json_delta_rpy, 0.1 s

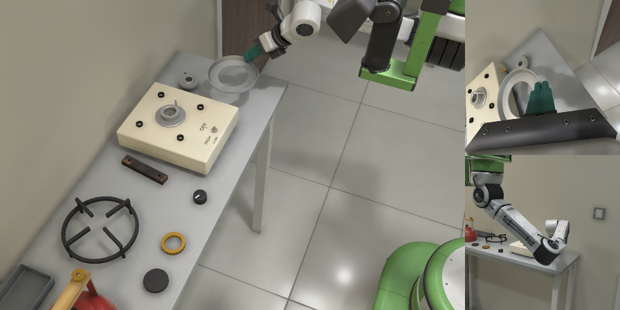R 818 -173 119, 68 4 -73, -31 -89 -33, 2. Base. Camera 402 950 1109, 24 -59 -77, -92 -39 1

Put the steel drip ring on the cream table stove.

{"arm": {"position": {"x": 10.3, "y": 14.4, "z": 16.0}, "rotation": {"roll": 0.3, "pitch": 0.0, "yaw": 1.7}, "grip": 0.00}}
